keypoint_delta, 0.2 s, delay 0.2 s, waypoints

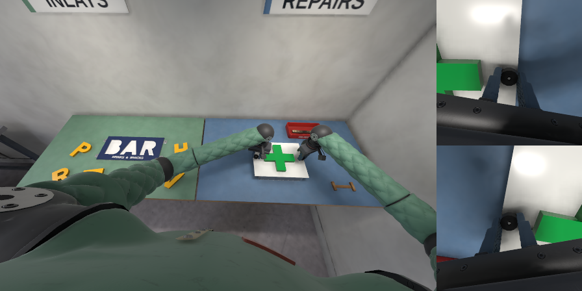R 476 792 475, 0 100 0, -92 0 -38, 26. L 214 792 484, 0 100 -1, -97 0 25, 26. Base. Camera 859, 0 82 58, 100 0 0

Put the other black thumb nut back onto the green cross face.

R499500499488500462512500537 L501501500531500524467500479 B500500500
